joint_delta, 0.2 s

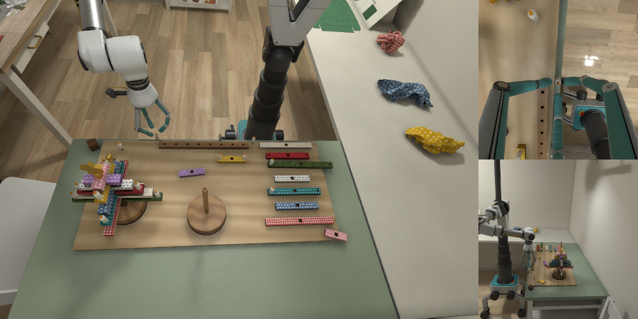R joints 107 103 -120 116 -100 78 41, 302 -469 65, 0 0 -100, -90 44 0, 25, tips 0 -19 199, 17 9 200, -17 9 200. Torso joints 380. Base. Camera 823 -270 740, -51 11 -85, 6 99 9

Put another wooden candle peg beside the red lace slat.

R485488478488492463504499t500501500i500500500m500500500 B500500500
